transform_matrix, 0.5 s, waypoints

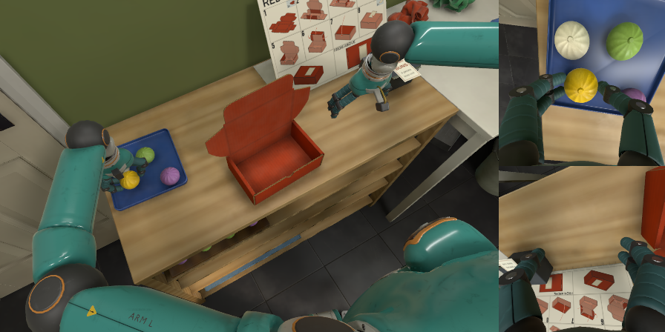R 563 -14 929, 22 -5 -97, -14 99 -9, 112, tips 0 -65 146, 12 64 147, -12 64 146. L 473 602 846, 14 8 -99, 42 -91 -1, 45, tips 0 31 145, 12 -30 146, -12 -31 146. Base. Camera 88 290 1531, 48 -1 -88, -12 -99 -5
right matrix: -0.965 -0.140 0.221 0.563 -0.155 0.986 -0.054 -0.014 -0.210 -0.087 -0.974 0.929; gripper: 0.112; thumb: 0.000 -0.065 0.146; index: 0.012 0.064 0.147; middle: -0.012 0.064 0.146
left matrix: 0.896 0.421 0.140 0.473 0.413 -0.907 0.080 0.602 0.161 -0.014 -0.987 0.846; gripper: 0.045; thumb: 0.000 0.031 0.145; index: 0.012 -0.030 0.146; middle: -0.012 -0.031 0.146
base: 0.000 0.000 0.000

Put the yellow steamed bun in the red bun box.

right matrix: -0.965 -0.139 0.221 0.562 -0.155 0.986 -0.054 -0.015 -0.210 -0.086 -0.974 0.929
left matrix: 0.889 0.422 0.176 0.441 0.407 -0.906 0.116 0.541 0.209 -0.032 -0.977 0.890; gripper: 0.030; thumb: 0.000 0.026 0.145; index: 0.012 -0.026 0.146; middle: -0.012 -0.027 0.146
